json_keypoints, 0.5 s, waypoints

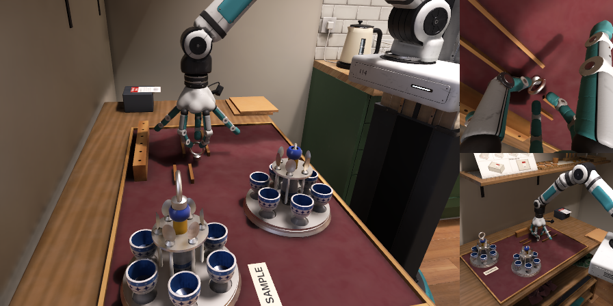R 649 -143 70, 0 1 -100, 44 90 1, 38, tips 0 -27 147, 111 -36 131, 16 22 147, -16 22 147, -113 -37 129. Base. Camera 937 601 431, -42 -79 -45, -89 45 4
{"arm": {"points": [648.5, -143.9, 189.7, 636.2, -169.2, 69.6, 661.5, -117.3, 69.9], "thumb": [0.0, -26.7, 146.8], "index": [111.0, -36.0, 130.9], "middle": [16.0, 21.7, 146.6], "ring": [-15.9, 21.7, 146.6], "little": [-112.9, -36.8, 129.1]}, "base": [0.0, 0.0, 0.000]}

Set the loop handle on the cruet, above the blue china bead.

{"arm": {"points": [649.4, -143.4, 143.7, 636.0, -169.0, 23.7, 661.8, -117.5, 23.7], "thumb": [0.0, -26.8, 146.8], "index": [112.6, -36.5, 129.4], "middle": [16.0, 22.1, 146.8], "ring": [-15.9, 21.8, 146.5], "little": [-112.5, -36.5, 129.5]}, "base": [0.1, 0.0, 0.000]}
